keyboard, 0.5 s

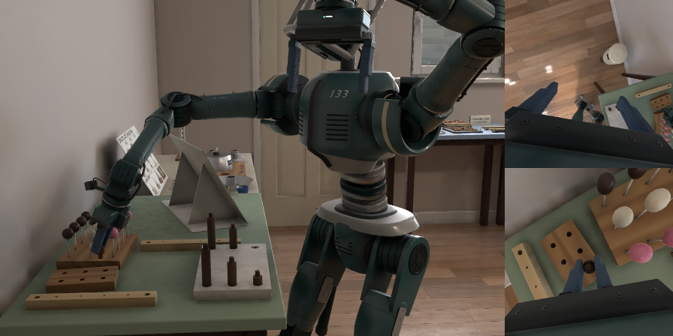R -396 481 1337, -40 91 9, 24 1 97, 21. L 121 59 918, -11 98 -18, -88 -1 47, 110. Base. Camera 567, 0 21 98, 100 2 0

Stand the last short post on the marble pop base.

R> d104 r27 w38 e15 x6
